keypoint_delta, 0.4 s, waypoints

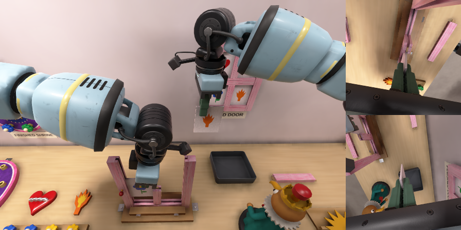R 86 258 355, 0 100 0, 0 0 100, 3. L -75 404 221, -19 98 0, 2 0 -100, 3. Base. Camera 1355, 0 61 79, 100 0 0

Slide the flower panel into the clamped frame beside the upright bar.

R500500500500500504500500495 L500547500501500503501500494 B500500500
